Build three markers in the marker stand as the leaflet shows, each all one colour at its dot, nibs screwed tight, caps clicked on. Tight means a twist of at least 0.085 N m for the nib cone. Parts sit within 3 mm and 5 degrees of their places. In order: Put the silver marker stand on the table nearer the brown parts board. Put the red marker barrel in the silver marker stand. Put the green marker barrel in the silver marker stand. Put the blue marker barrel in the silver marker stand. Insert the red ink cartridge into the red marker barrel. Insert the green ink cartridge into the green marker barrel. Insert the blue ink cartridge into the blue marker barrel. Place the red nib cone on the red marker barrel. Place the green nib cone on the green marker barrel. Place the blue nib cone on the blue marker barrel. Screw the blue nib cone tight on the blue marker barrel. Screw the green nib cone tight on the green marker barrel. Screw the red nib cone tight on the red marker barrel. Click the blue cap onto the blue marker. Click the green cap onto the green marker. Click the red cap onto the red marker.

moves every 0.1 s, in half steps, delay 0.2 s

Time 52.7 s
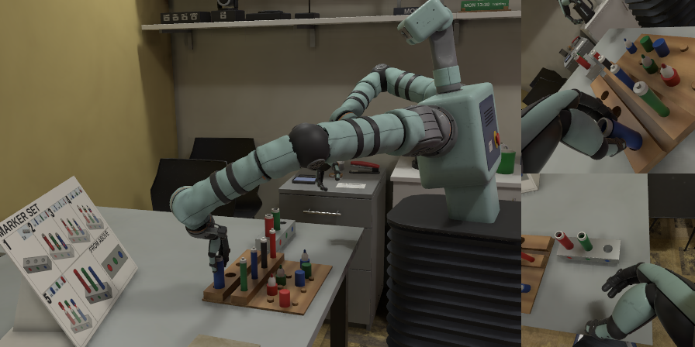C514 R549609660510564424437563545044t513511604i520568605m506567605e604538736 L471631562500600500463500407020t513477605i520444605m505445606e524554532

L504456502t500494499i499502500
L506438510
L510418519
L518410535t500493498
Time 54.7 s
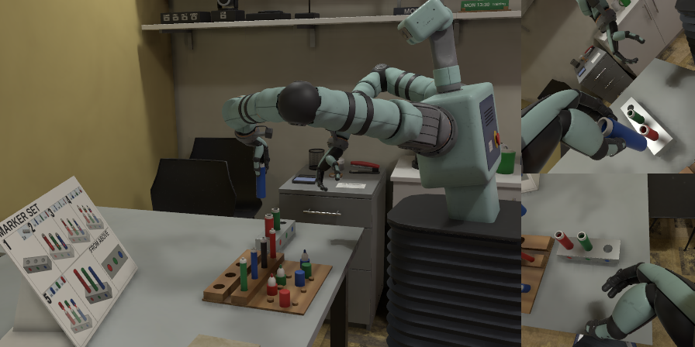C514 R549609660510564424437563545044t513511604i520568605m506567605e604538736 L500592633500600499466499406020t513477604i520444605m505445605e519535550

L539536587502498501500
L535546583
L531556576
L528570561
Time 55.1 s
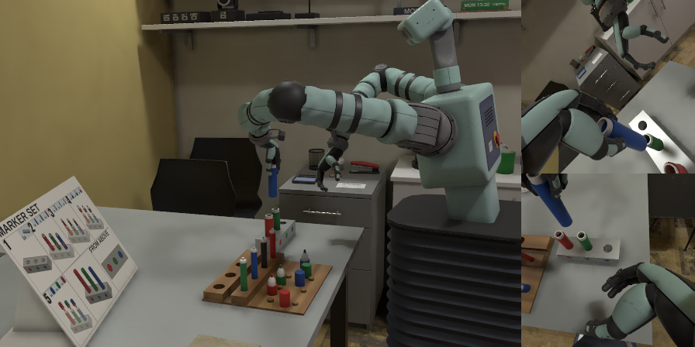C514 R550609660510564424437563545044t513511604i520568605m506567605e604539736 L507598651500600499466499406020t513477604i520444605m505445605e515536562

L521578545
L511568526502498501500
L504548509
L503524499
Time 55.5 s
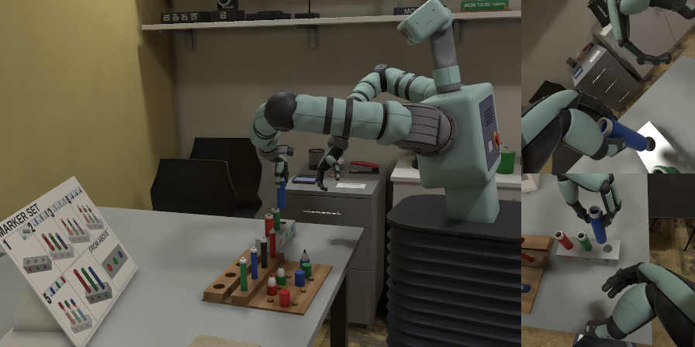C514 R550609660510564424436563545044t513511604i520568605m506567605e604538736 L513615666501600499467499406020t513477604i520444605m505445605e513546578

hold
hold
hold
hold
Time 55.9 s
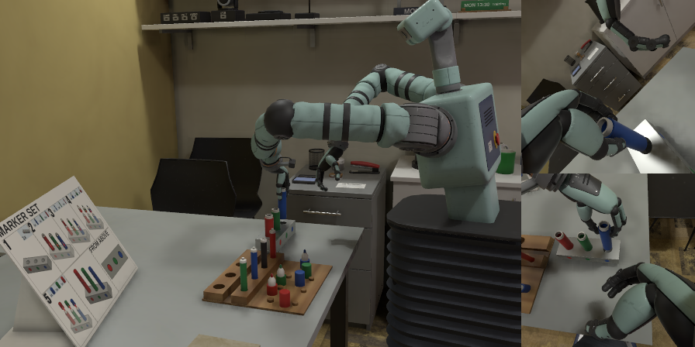C514 R550609660510564424436563545044t513511604i520568605m506567605e604538736 L513620667500600500467500406020t513477604i520444605m505445605e513548579

hold
L501498498
L499498497
hold
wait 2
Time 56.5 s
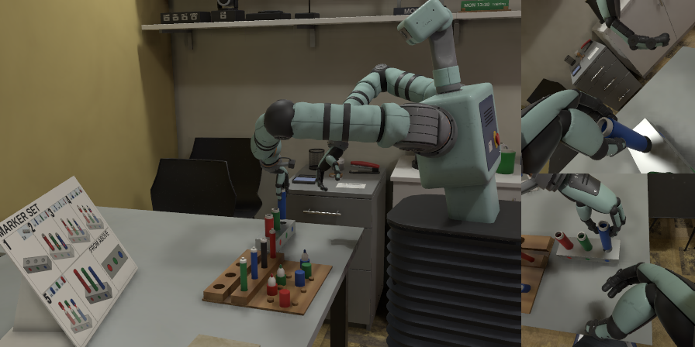C514 R550609660510564424436563545044t513511604i520568605m506567605e604538736 L513620667500600500467500406020t513477604i520444605m505445605e513548579

L502504496501500498500
L503512495
L502510496
L503506499
L503506499
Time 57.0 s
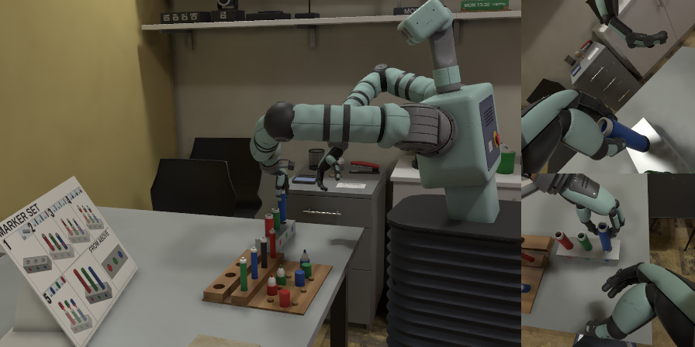C514 R550609660510564424436563545044t513511604i520568605m506567605e604538736 L513622666501600500467500406020t513477604i520444605m505445605e513550579

L503510499
L503520499
L501530498
L501534498
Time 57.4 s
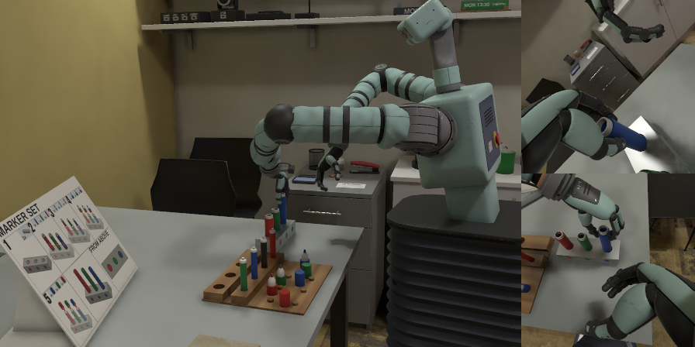C514 R550609660510564424436563545044t513511604i520568605m506567605e604538736 L513625666501600500467500406020t513477604i520444605m505445605e513552579

L501530498
L502520496t501496499i499505499m500501500
L504506497502500501500
hold
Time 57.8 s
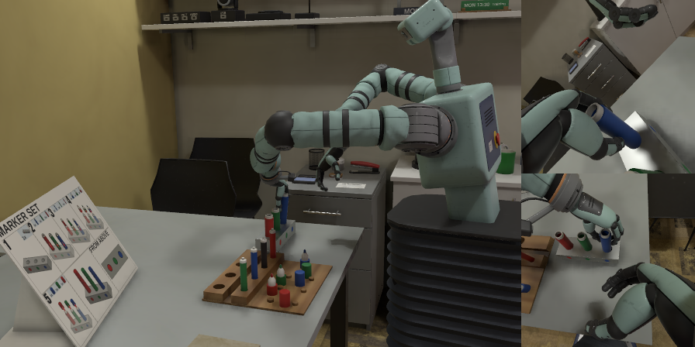C514 R550609660510564424436563545044t513511604i520568605m506567605e604538736 L513631667501600500467500405017t512475604i520442605m505448604e513556580

hold
L502486496
L502470496
L503462499t501497500m500499501
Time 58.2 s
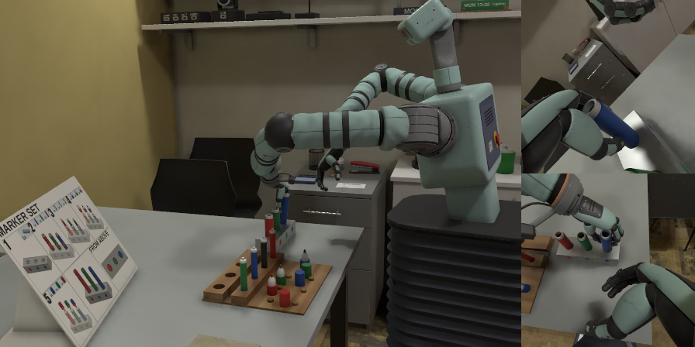C514 R550609660510564424436563545044t513511604i520568605m506567605e604538736 L513631666501600501467501405018t512475604i520442605m505447604e513555580

L503460499i499504499
L503462499
L503466499t501497500i499503500
L503478499
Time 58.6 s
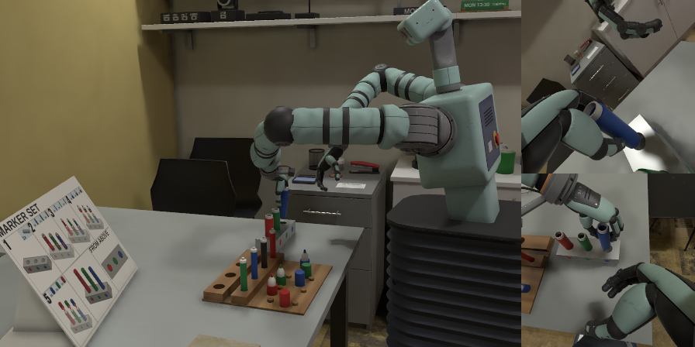C514 R550609660510564424436563545044t513511604i520568605m506567605e604538736 L513624666501600501467501406019t512476604i520443605m505447605e513550578

hold
Li500503499
hold
L503496499
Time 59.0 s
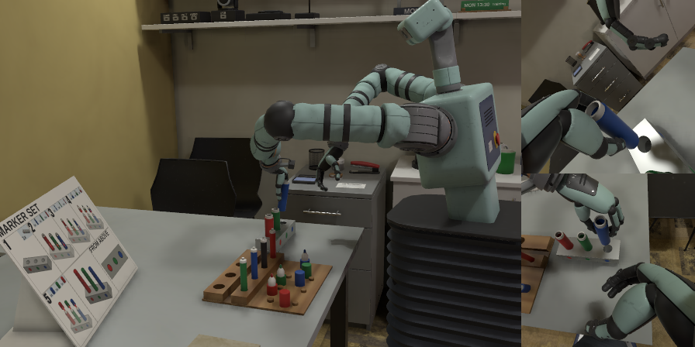C514 R550609660510564424436563545044t513511604i520568605m506567605e604538736 L513620666501600501467501405019t512477605i519443606m505447605e513549578

hold
hold
L503496499
hold
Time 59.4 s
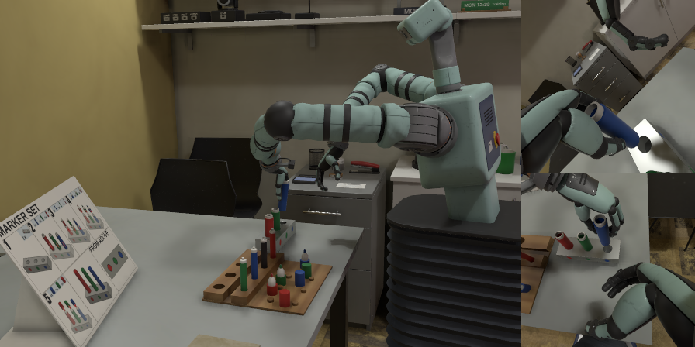C514 R550609660510564424436563545044t513511604i520568605m506567605e604538736 L513620666501600501467501405019t512477605i520443605m505447605e513549578

hold
L502500501493500496500
L499502502486500492500
L496502503480498491500t502496499i500504499m500502499
L495504504478500490500
L495502504481500492500
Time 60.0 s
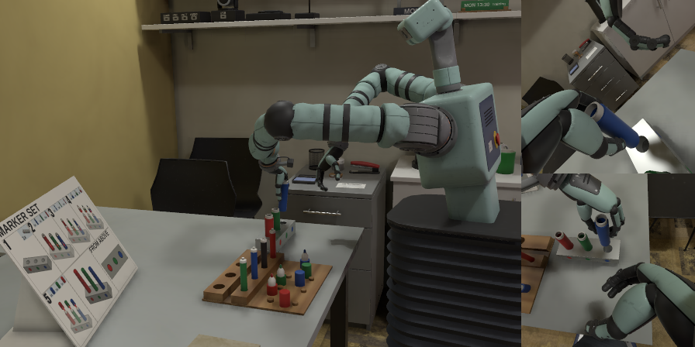C514 R550609660510564424436563545044t513511604i520568605m506567605e604538736 L513621666505600493467495406019t512477605i520443605m505447605e514549583

L499500502487500495500
hold
hold
L501496498
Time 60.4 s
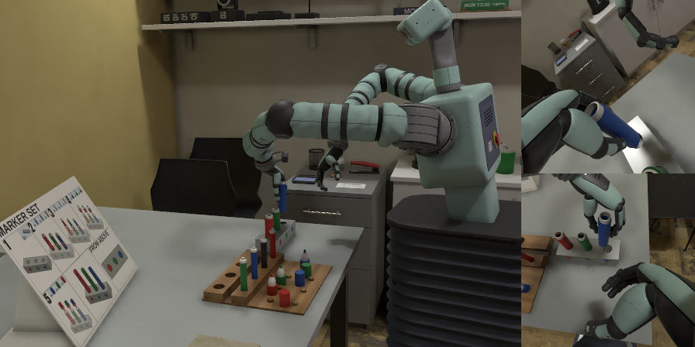C514 R550609660510564424436563545044t513511604i520568605m506567605e604538736 L512622667510598481467485407018t513477605i520443605m505448604e515549588

hold
hold
hold
L500512500
L500524500504500500500
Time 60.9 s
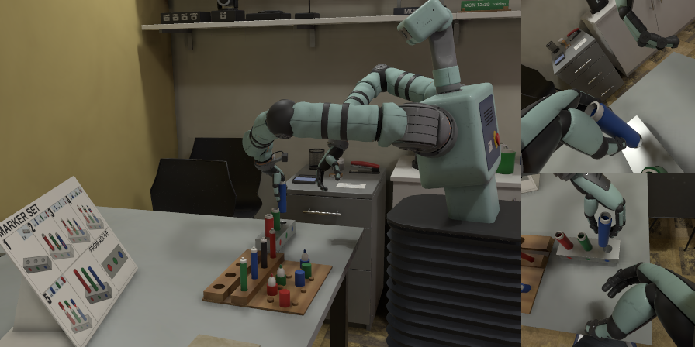C514 R550609660510564424436563545044t513511604i520568605m506567605e604538736 L512622667510598481467485407018t513477605i520443605m505448604e515549588

L502520501
L503508499
L503506499
L503510499
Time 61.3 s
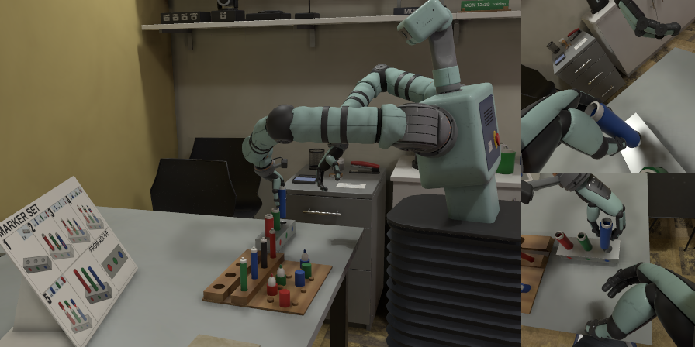C514 R550609660510564424436563545044t513511604i520568605m506567605e604538736 L511626667510598483467487407018t513477605i520443605m505448604e515552589

L503520499
L501528498
L501528498
L502524496
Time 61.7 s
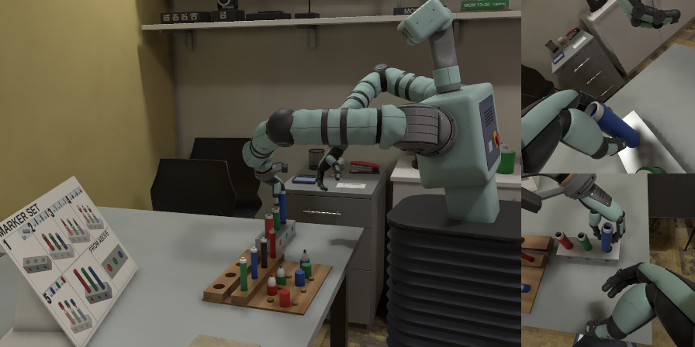C514 R550609660510564424436563545044t513511604i520568605m506567605e604538736 L511631667510598483467487407018t513477605i520443605m505448604e515556590

L502516496
hold
Lt500495499
Lt500494499i499505500m500501500
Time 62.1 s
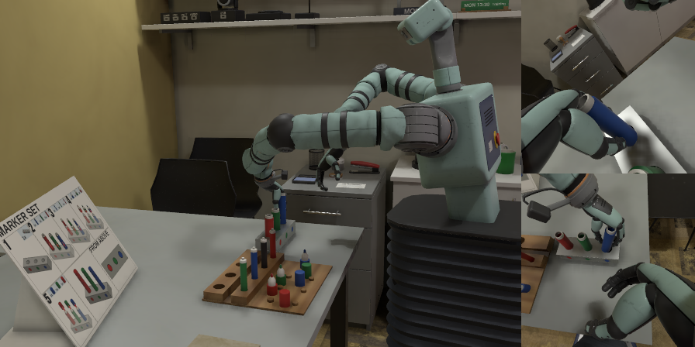C514 R550609660510564424436563545044t513511604i520568605m506567605e604538736 L511635667510598483467487407018t513477605i520443605m505448604e515558590

L502500496t500493498i499505499
L502488496
L502472496
L503462499t501495499
L503460499t501496499i499504499
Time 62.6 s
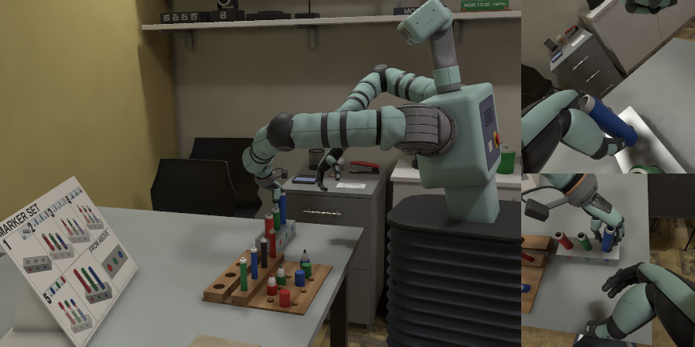C514 R549609660510564424437563545044t513511604i520568605m506567605e604538736 L511632667510598483467487407017t513476604i520443605m505449605e515556590

L503462499
L503464499
L503478499
hold
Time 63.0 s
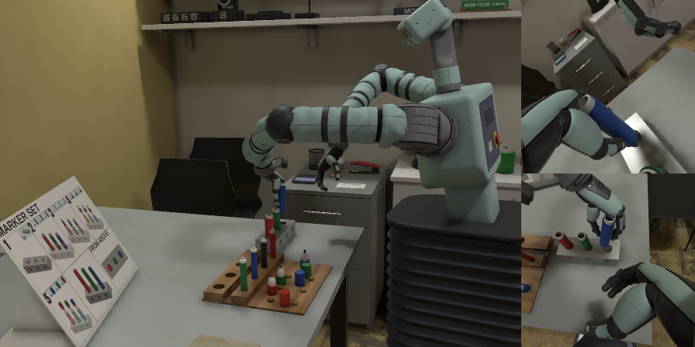C514 R550609660510564424436563545044t513511604i520568605m506567605e604538736 L511624667510598483467487407018t513477604i520443605m505449604e514551588

L501496498
hold
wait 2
L504498497490500501500
L504500497480498503500
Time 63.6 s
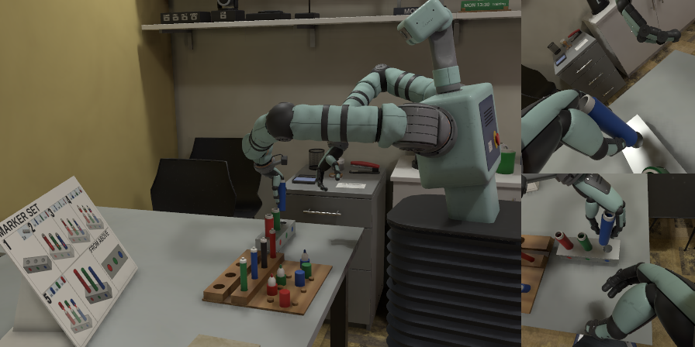C514 R550609660510564424436563545044t513511604i520568605m506567605e604538736 L511624667510598483467487407018t513477604i520443605m505449604e514551588

L504502497486500501500
L503502499
L504506497
L502510496
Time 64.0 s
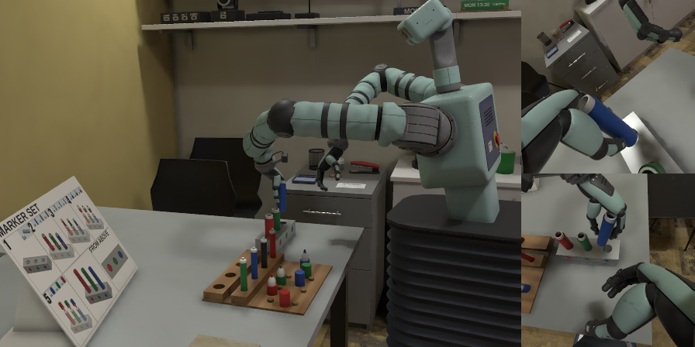C514 R550609660510564424436563545044t513511604i520568605m506567605e604538736 L512625667510596473467478408018t513477604i520443605m505449604e516550593

L501520498
L501528498
L501530498
L503526499
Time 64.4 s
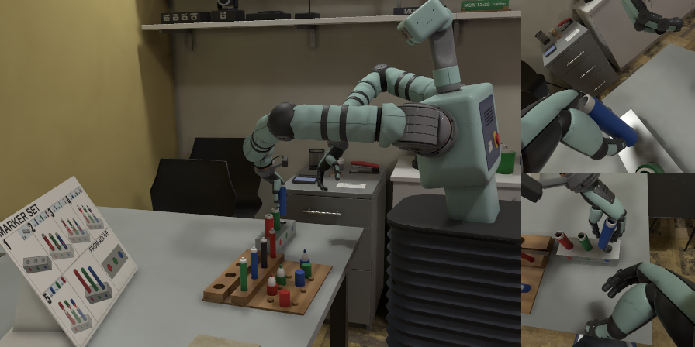C514 R550609660510564424436563545044t513511604i520568605m506567605e604538736 L512630667510596473467478408018t513477604i520443605m505449604e516553593

L504514497
hold
hold
hold
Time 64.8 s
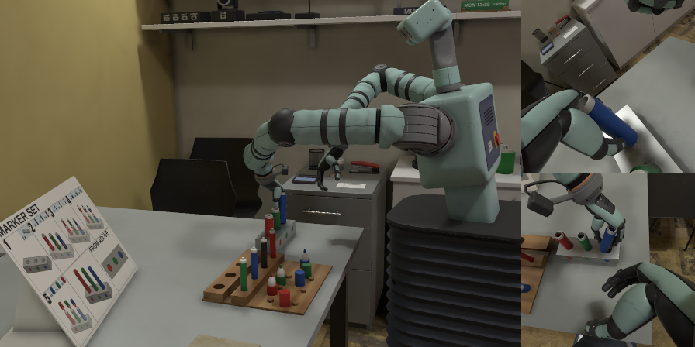C514 R550609660510564424436563545044t513511604i520568605m506567605e604538736 L512634667509596473467478408018t513477604i520443605m505449604e516555594

L502488501502500501500
L502482501504504500500
L501486498511512497500
L502494496517520493500
L502496496522524494500
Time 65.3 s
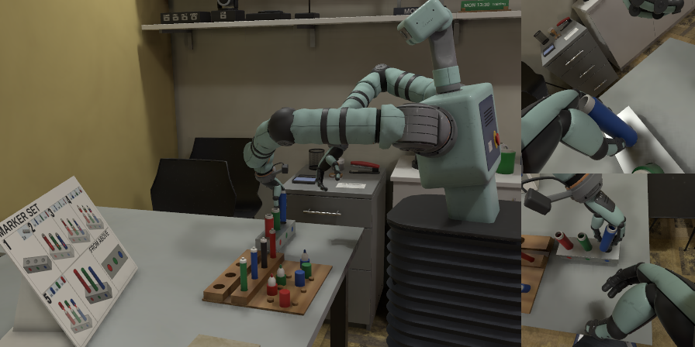C514 R550609660510564424436563545044t513511604i520568605m506567605e604538736 L512632667509597476464481409018t513477604i520443605m505449604e515555592

L501496498524524493500
L501498498523524492500
L502500496522524494500t501494499m500501499
L504498497519518494500i499505499m500502499
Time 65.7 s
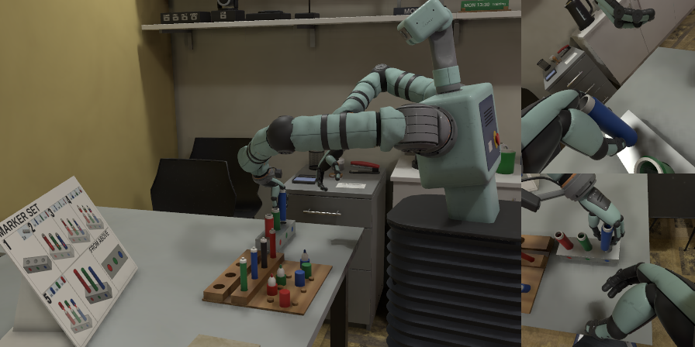C514 R550609660510564424436563545044t513511604i520568605m506567605e604538736 L511631667511599491448498415018t513477604i520443605m505449604e515562589

L503496499514512496500
L501498498505508498500
hold
L503498499500500500500
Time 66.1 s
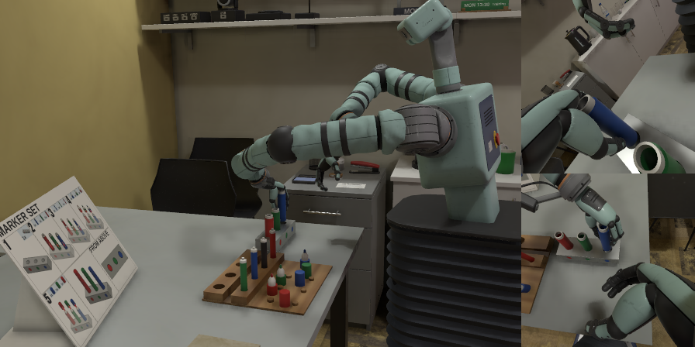C514 R550609660510564424436563545044t513511604i520568605m506567605e604538736 L511632667514599501437510423018t513477604i520443605m505449604e515566588

L503496499
hold
L503500499
L505506498
hold
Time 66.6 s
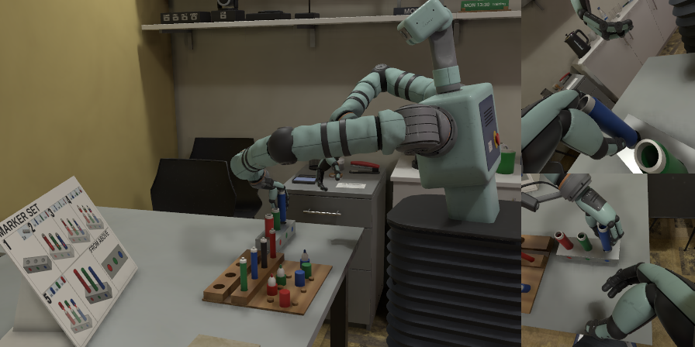C514 R550609660510564424436563545044t513511604i520568605m506567605e604538736 L512632667515599501437510423018t513477604i520443605m505449604e515566588

L503498499
hold
hold
L501498498
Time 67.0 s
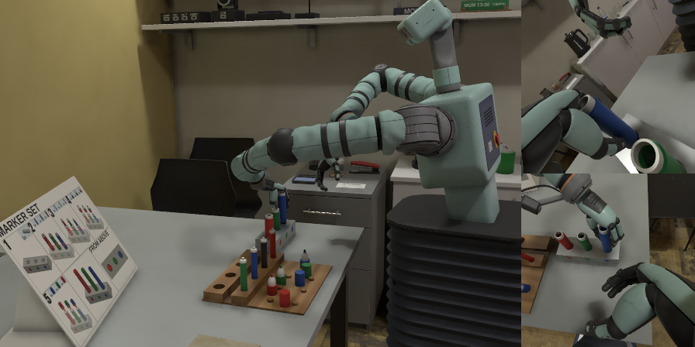C514 R550609660510564424436563545044t513511604i520568605m506567605e604538736 L512633668515599501437510423018t513477604i520443605m505449604e515566588

L501500498
L504504497
L504506497
hold
hold
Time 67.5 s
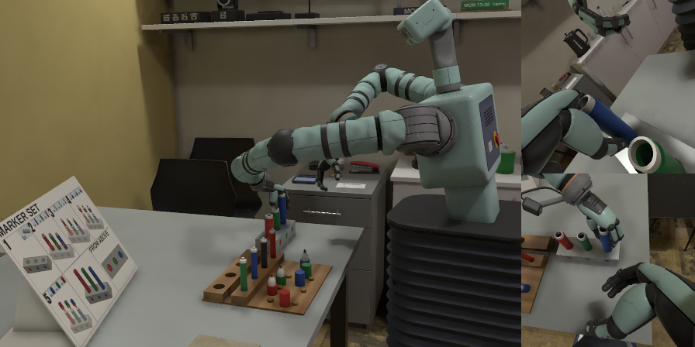C514 R550609660510564424436563545044t513511604i520568605m506567605e604538736 L512634667515599501437510423018t513477604i520443605m505449604e515567588

hold
L503504499
L503512499
L503512499
L501508498
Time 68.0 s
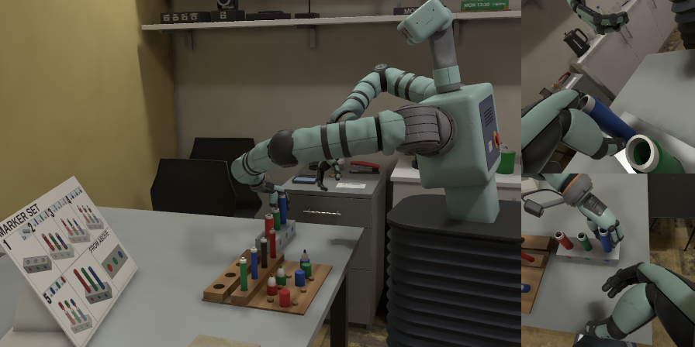C514 R550609660510564424436563545044t513511604i520568605m506567605e604538736 L512635667515599501437510423018t513477604i520443605m505449604e516568589

hold
hold
hold
Lt500497500i500503500m500501500
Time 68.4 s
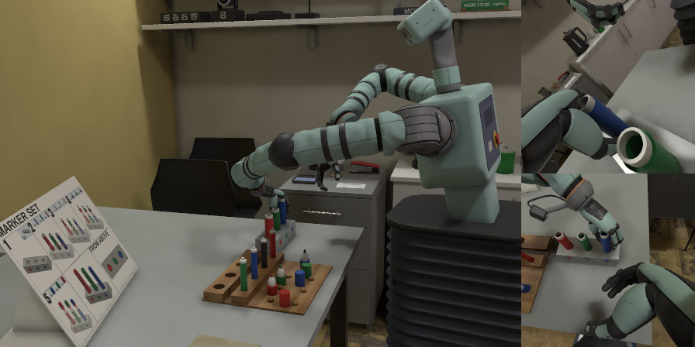C514 R550609660510564424436563545044t513511604i520568605m506567605e604538736 L512638667515599501437510423018t513477604i520443605m505449604e516569589

Lt499500500i500501500m500501500
Lt500501500i500499500m500499500
L503492499t500502500i500498500m500498500
L503470499t501502500i500497500m500497500
L504448497t500503500i500497500m500496500
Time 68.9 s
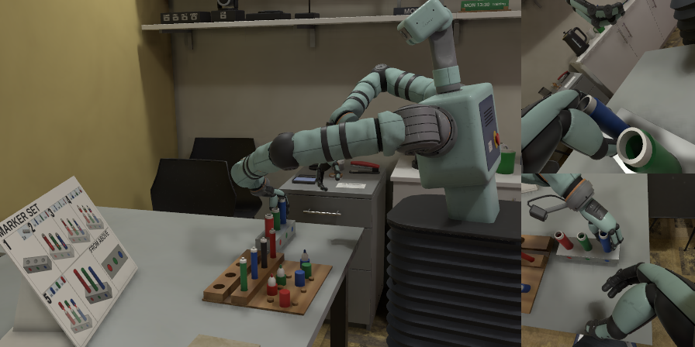C514 R550609660510564424436563545044t513511604i520568605m506567605e604538736 L512637667515599501437510423020t512478605i520442606m505448604e516569589

L505442496500500504500t500508500i500492500m500489501
L505444496499500511500m500489501
L506452497498500517500i500496500m500491501
L508462498497500521500
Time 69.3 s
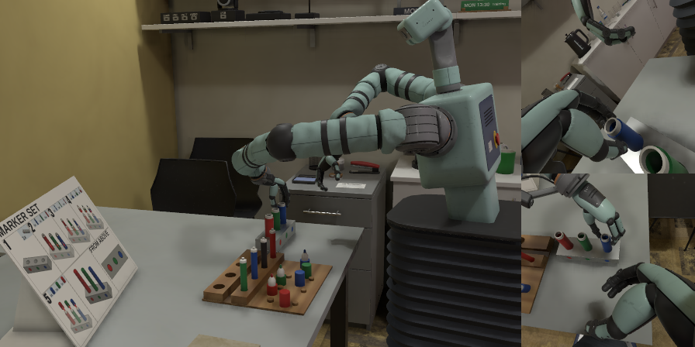C514 R550609660510564424436563545044t513511604i520568605m506567605e604538736 L512626667510599501437507423034t512484605i520435606m505439605e514561586

L506478497500500513500m500498500
L504492497500500504500
hold
hold
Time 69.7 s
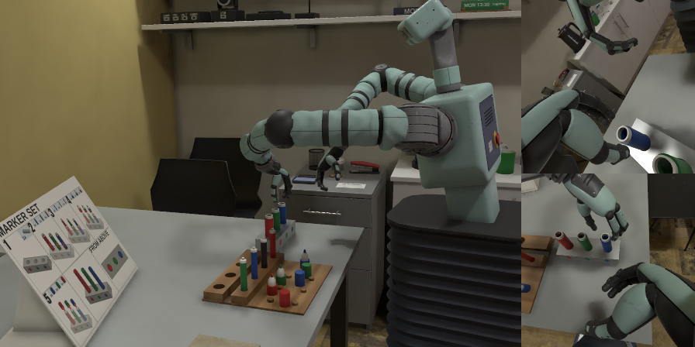C514 R550609660510564424436563545044t513511604i520568605m506567605e604538736 L512621667500600500437500423039t512487605i520434606m505435605e514554584

hold
hold
L498484470500494500500t500494500i500506500m500505500
L495472438500488500500
L491474416500486500500m500505500
